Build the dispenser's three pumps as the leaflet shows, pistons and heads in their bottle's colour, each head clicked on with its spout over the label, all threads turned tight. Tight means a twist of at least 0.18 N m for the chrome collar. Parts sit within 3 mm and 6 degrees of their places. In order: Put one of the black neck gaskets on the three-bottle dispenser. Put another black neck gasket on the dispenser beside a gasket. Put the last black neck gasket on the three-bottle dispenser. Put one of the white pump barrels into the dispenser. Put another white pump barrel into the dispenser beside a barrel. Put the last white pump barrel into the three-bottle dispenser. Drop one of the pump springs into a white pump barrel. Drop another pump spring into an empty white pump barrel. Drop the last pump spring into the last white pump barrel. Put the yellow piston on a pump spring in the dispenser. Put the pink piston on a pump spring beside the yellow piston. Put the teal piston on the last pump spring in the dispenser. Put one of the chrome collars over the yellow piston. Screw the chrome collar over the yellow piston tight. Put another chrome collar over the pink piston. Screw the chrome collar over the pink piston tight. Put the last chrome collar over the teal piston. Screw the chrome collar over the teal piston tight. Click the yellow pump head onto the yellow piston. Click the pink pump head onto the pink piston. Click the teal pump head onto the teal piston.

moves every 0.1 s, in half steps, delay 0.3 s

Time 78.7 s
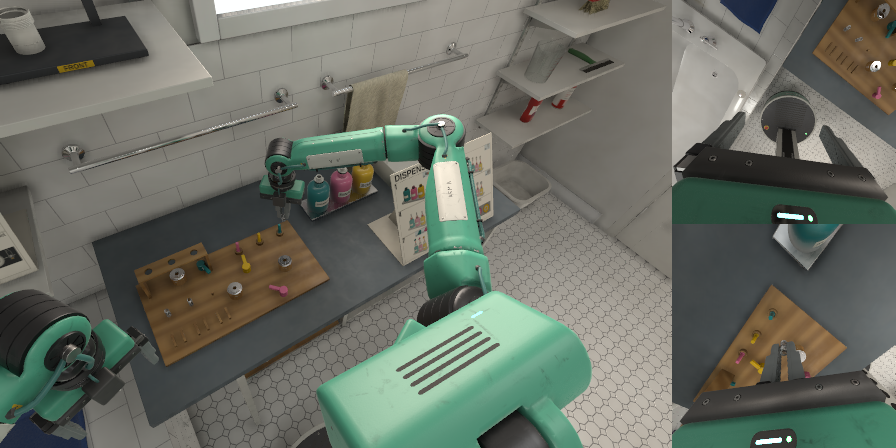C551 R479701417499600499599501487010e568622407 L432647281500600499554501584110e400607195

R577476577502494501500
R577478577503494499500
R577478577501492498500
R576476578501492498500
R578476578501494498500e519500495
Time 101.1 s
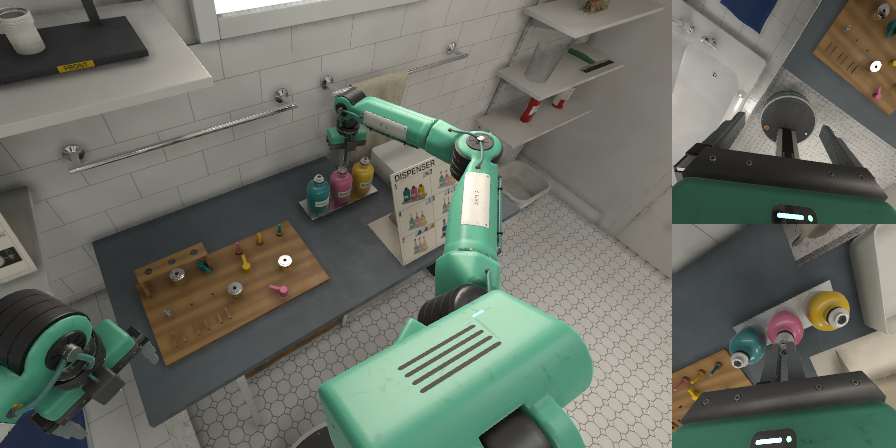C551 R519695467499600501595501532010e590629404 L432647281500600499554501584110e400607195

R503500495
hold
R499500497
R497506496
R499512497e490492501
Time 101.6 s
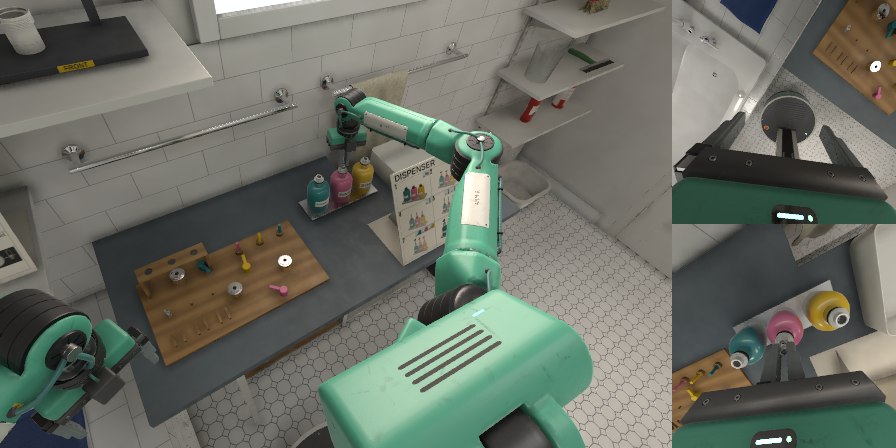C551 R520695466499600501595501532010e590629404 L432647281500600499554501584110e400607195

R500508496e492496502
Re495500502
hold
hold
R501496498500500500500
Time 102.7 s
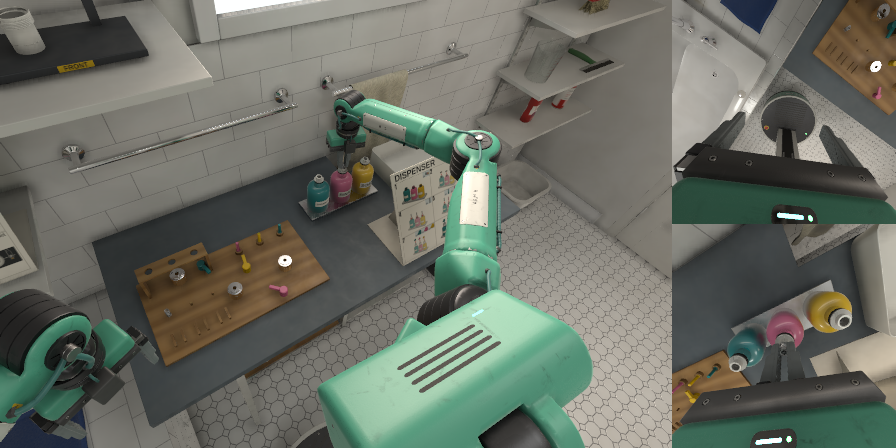C551 R519697467499600501595500532010e589629404 L432647281500600499554501584110e400607195

hold
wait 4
R504496497
hold
hold
hold
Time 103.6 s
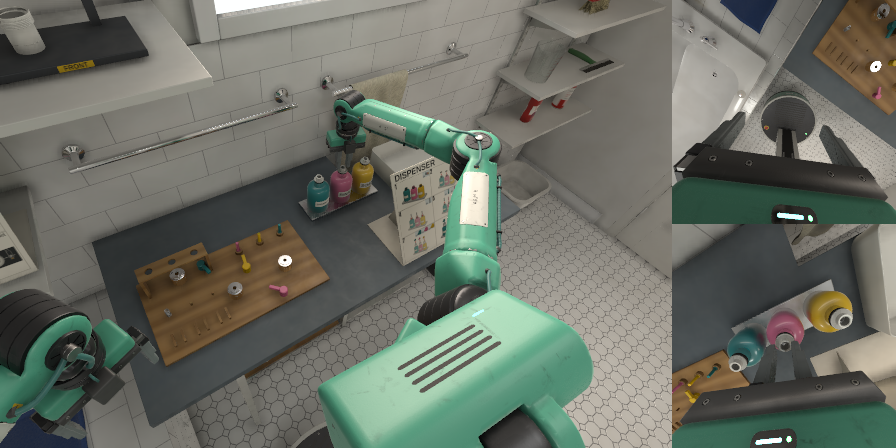C551 R519697467499600501595500532022e589629404 L432647281500600499554501584110e400607195

R492474489500498500503
R482454479
R459464454500498500500
R437490433500496500500
R426506423500494500500
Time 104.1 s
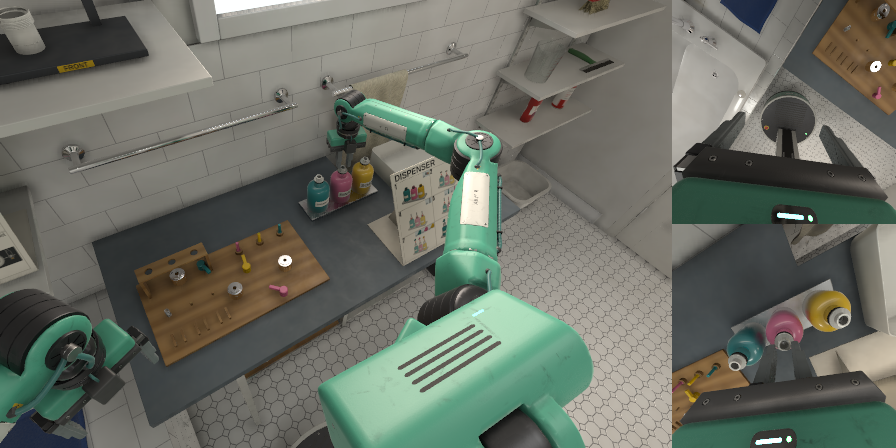C551 R519695466499600501595500532023e590629404 L432647281500600499554501584110e400607195

R427512421500494500500e469486506
R425512420
R425510420499496502500
R425512420499494502500
R427512421500494500500
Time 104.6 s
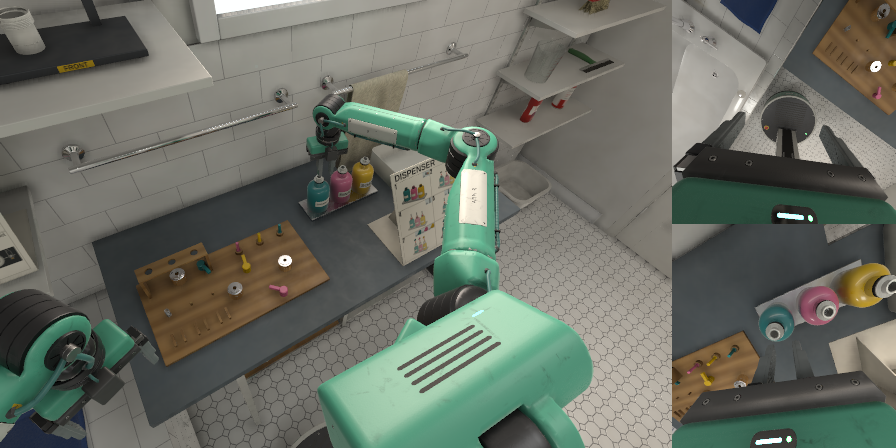C551 R503693450500600501593500536025e586626405 L432647281500600499554501584110e400607195

R427512421500494500500
R427512421e438488505
R427510421499496502500e430486502
R425510420499494502500e427488501
R426512423500494500500
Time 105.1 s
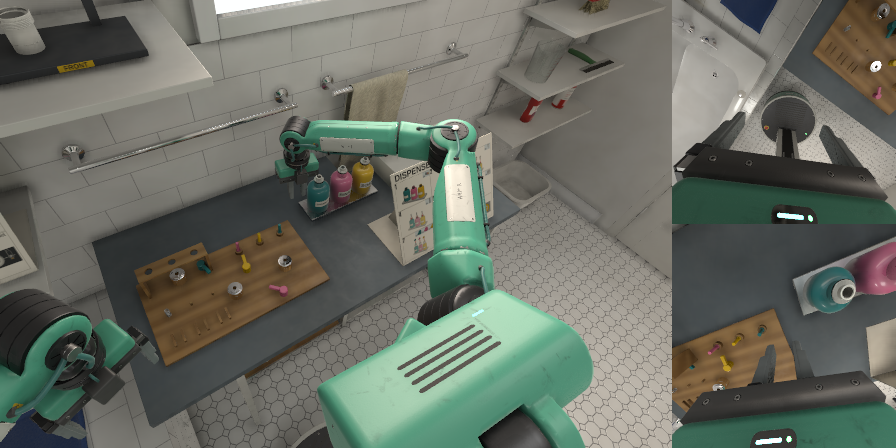C551 R484697429500600501592500540025e573624406 L432647281500600499554501584110e400607195

R426512423500494500500
R427512421
R427510421499496502500e415496488
R426510423499494502500
R426512423500494500500
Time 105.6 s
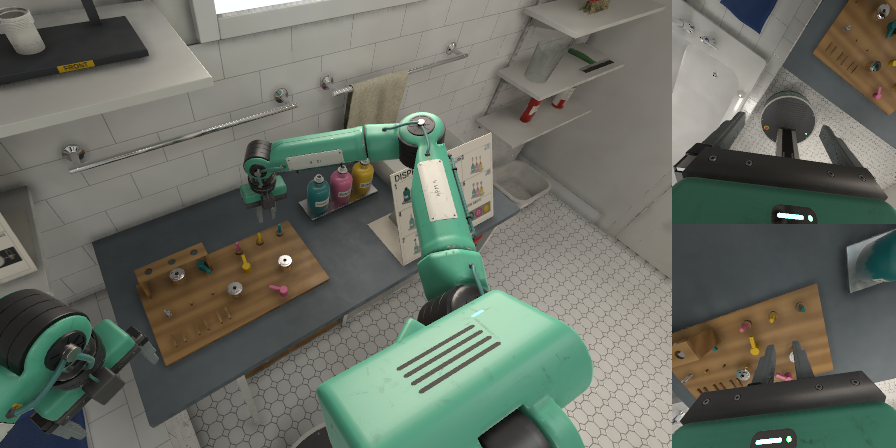C551 R464701408500600500590500544025e555622406 L432647281500600499554501584110e400607195

R427512421500496500500
R427512421499496502500
R426512423499494502500e411508467
R426512423500494500500e408508460
R426512423500494500500e412508456
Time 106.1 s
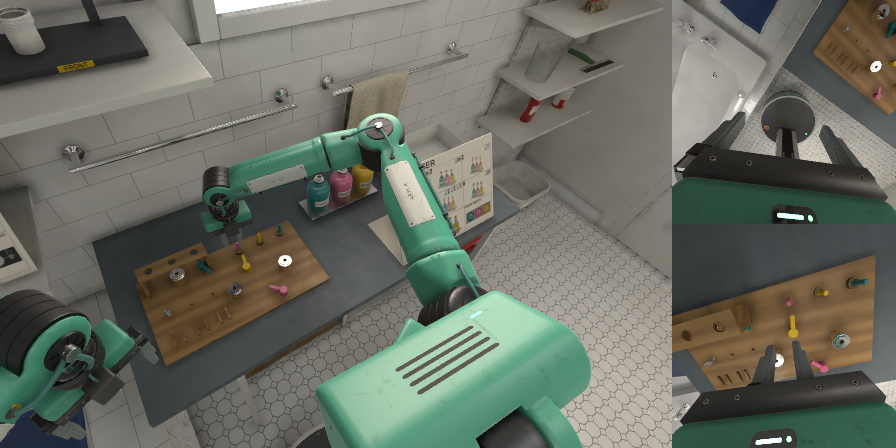C551 R444704387500600500588500548025e532622402 L432647281500600499554501584110e400607195

R429514422
R428512424499496502500
R428514424499494502500
R434530429500494500500
R444548440502496501500
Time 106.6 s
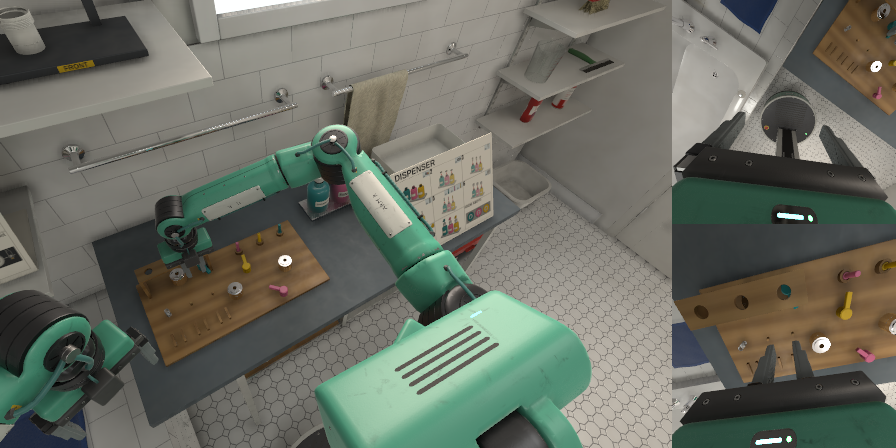C551 R423708367500600499585500552025e509624391 L432647281500600499554501584110e400607195

R466556463
R488554484
R499532497499500502500
hold
hold
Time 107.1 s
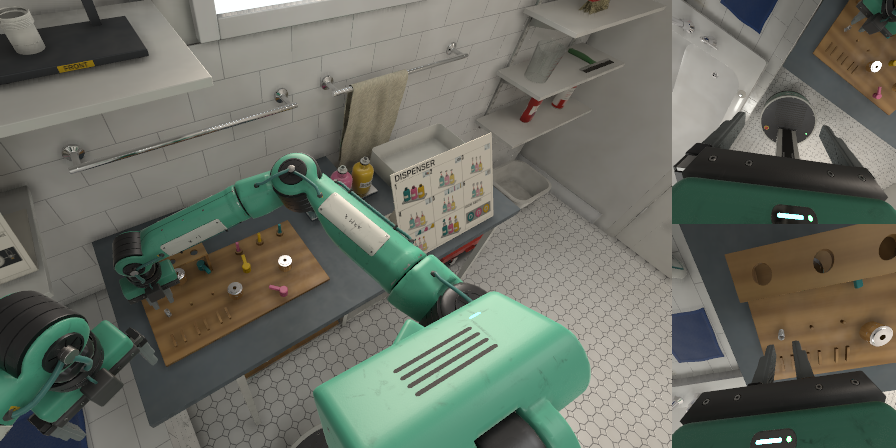C551 R407718350500600500583500555025e492632378 L432647281500600499554500584110e400607195

R503498499
hold
hold
R504500502
hold
R504498502
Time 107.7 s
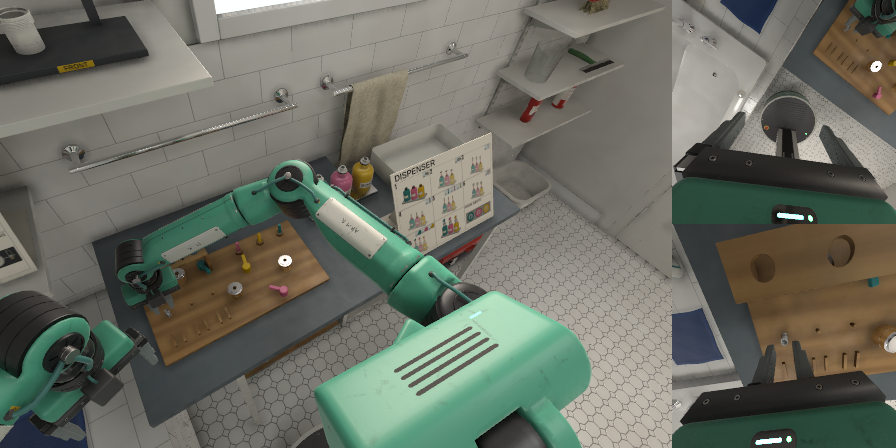C551 R407723350500600499583501555025e491635377 L432647281500600499554501584110e400607195

hold
hold
hold
R502512501
R500524500
R501530498
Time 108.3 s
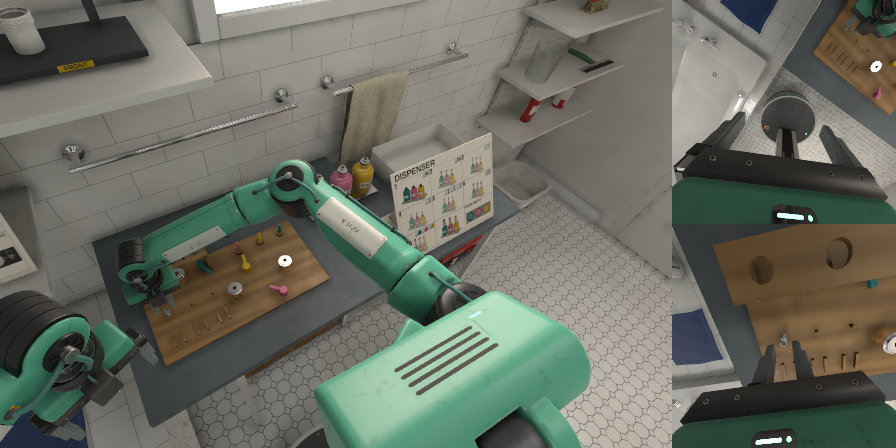C551 R407723350500600499583501555025e491635378 L432647281500600499554501584110e400607195

R503524499
R504512502
R502502501e492502493
hold
hold
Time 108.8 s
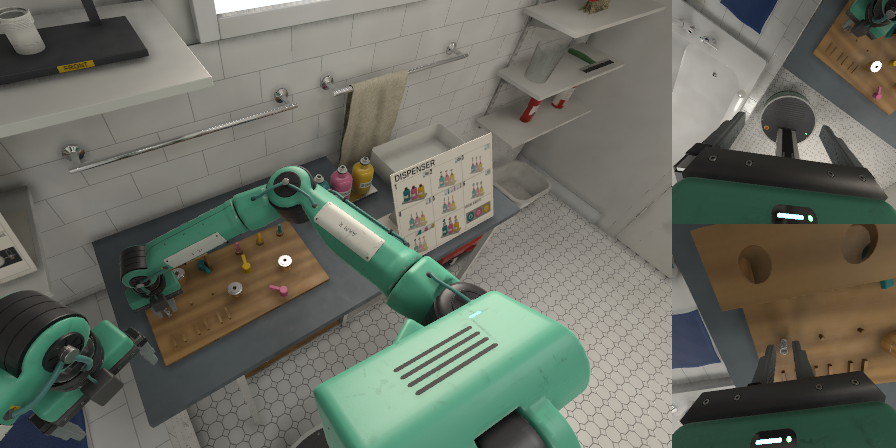C551 R407729350500600499583501556025e490639377 L432647281500600499554501584110e400607195

hold
R503498499500500500475
hold
hold
hold
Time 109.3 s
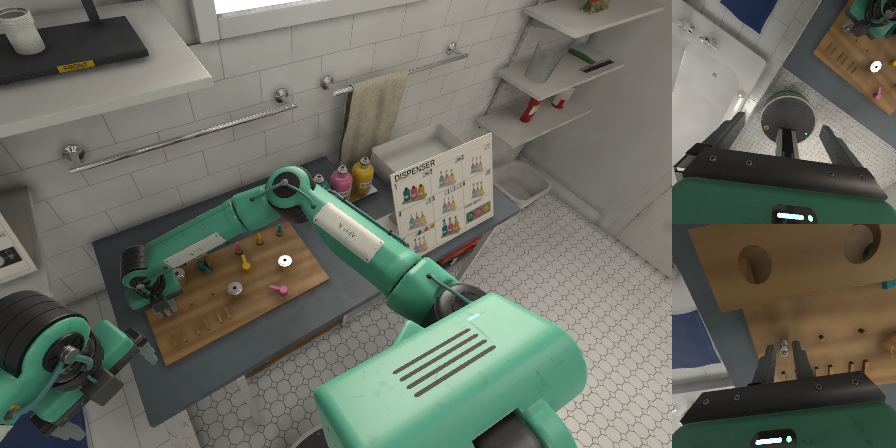C551 R407729350500600499583501555023e490638376 L432647281500600499554501584110e400608195

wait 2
R504468502
R508438507
R523420524
R543424542
R561442563
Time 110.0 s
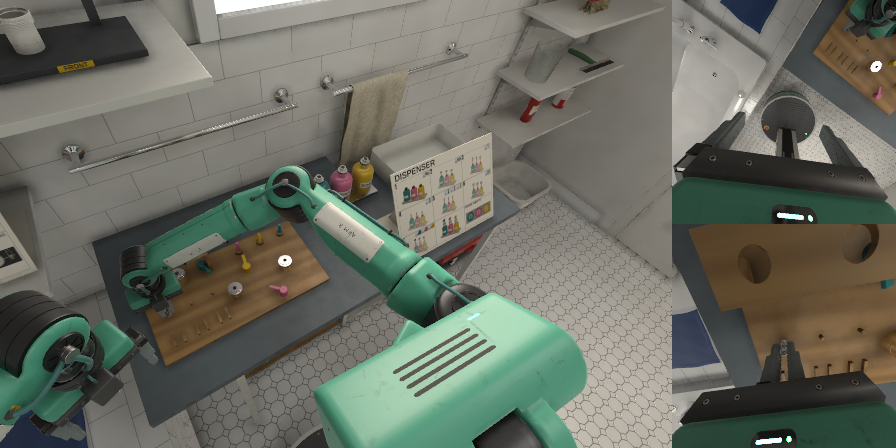C551 R407727350500600499583501556010e490637377 L432647281500600499554501584110e400608195

R572464576e571470553
R576474581
R575476580
R576476578
R577476579
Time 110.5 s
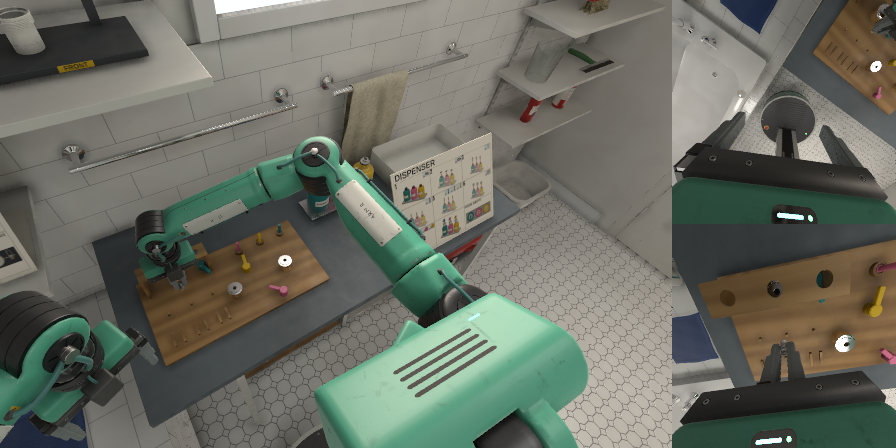C551 R419711363499600499583501556010e505626389 L432647281500600499554500584110e400607195

R577474579
R576476578e579490527
R575476580e579490523
R573476579e576496519
R575474580e575500517
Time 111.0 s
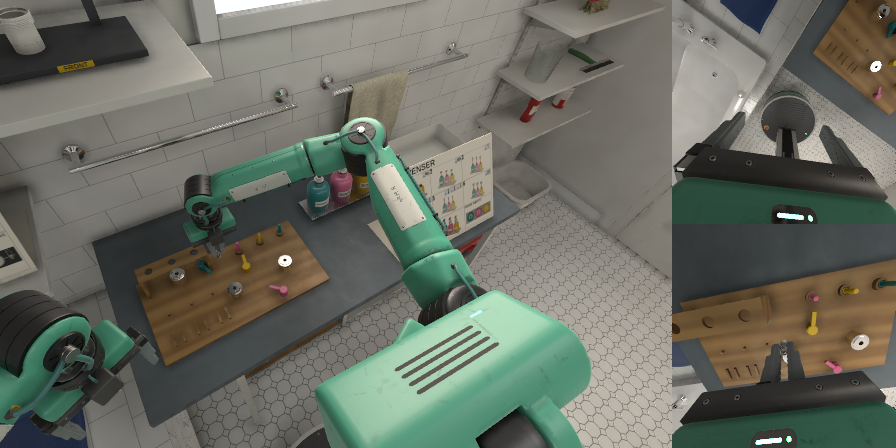C551 R439705385499600499583501556010e528623400 L432647281500600499554501584110e400607195

R576476578e573500513
R576476578e570500509
R574476577
R574476577
R574474577
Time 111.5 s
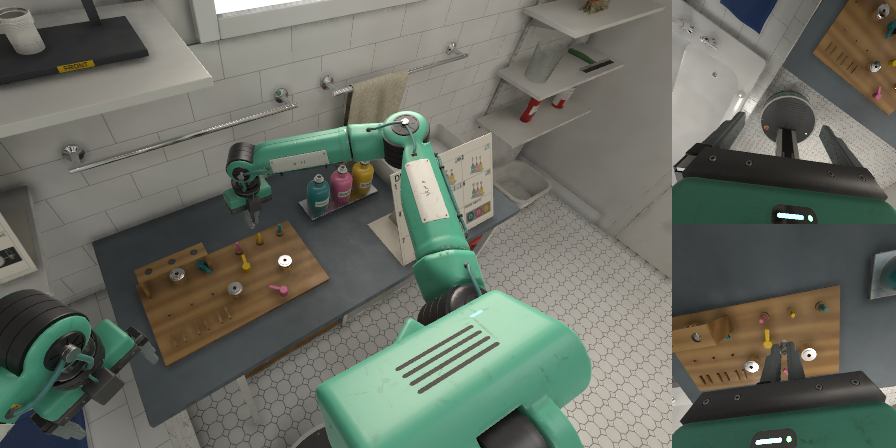C551 R458698407499600499583501556010e550621406 L432647281500600499554501584110e400607195

R576474578
R576474578e549504498
R574474577e543502496
R572474576e540500494
R574478577
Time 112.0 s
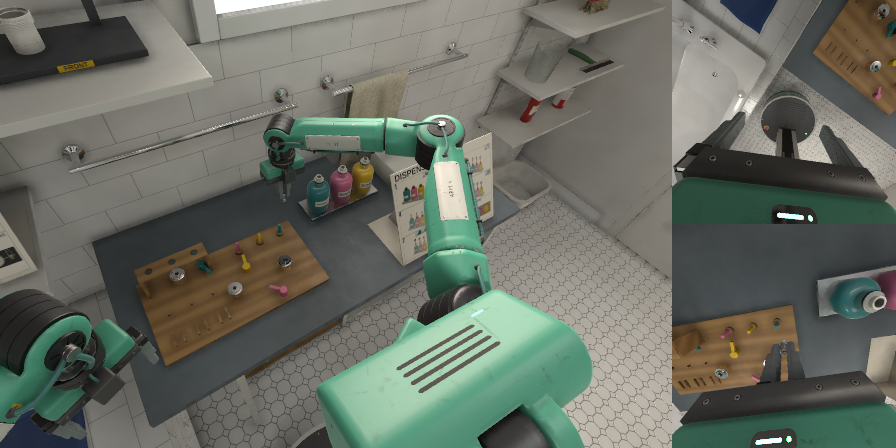C551 R478692429499600499583501556010e569623407 L432647281500600499554501584110e400607195

R570482573
R551506553503500499500
R530530528
R513526509
hold
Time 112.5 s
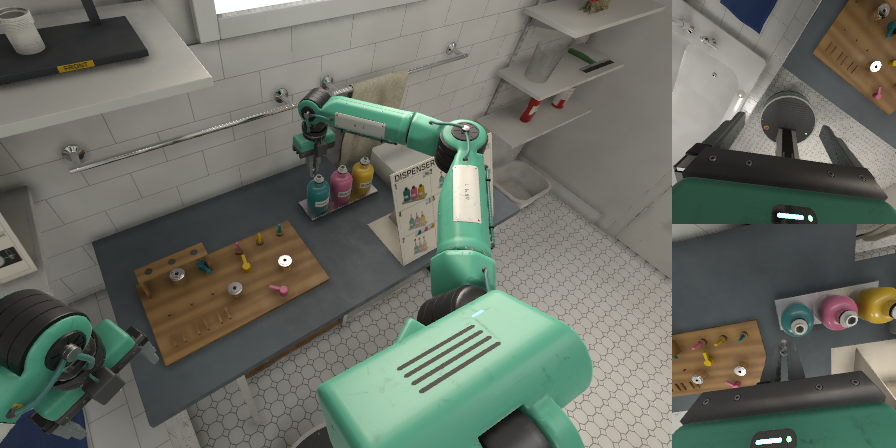C551 R498687450499600499583501556010e580624405 L432647281500600499554501584110e400607195

hold
hold
hold
hold
R497498496
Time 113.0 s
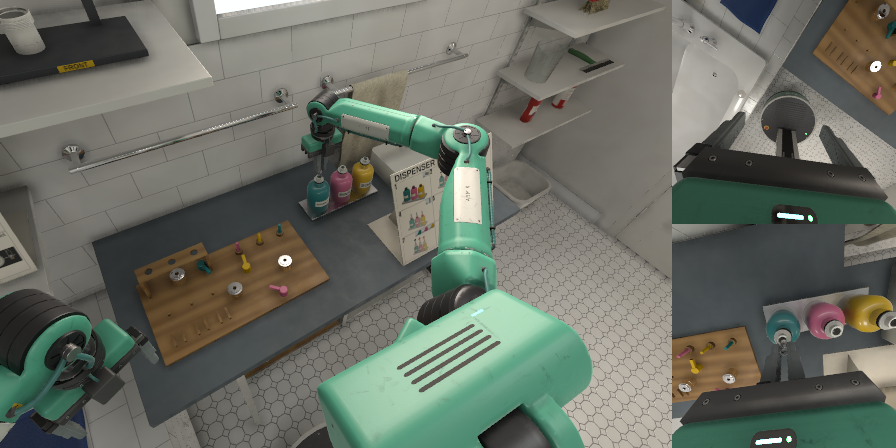C551 R502691455500600500583500556010e582626405 L432647281500600499554501584110e400607195

R498496495
R498496495
hold
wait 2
R500500496
R500506496
